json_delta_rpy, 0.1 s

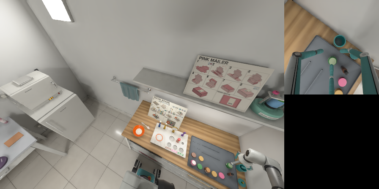R 471 -743 96, 7 -26 -96, -100 -2 -6, 67, tips 0 -40 200, 35 20 199, -34 20 199. Base. Camera 52 15 1166, 62 25 -74, 36 -93 -1

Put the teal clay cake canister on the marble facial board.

{"arm": {"position": {"x": -0.1, "y": -17.3, "z": -2.3}, "rotation": {"roll": 0.1, "pitch": -0.4, "yaw": -4.9}, "grip": 0.39}}
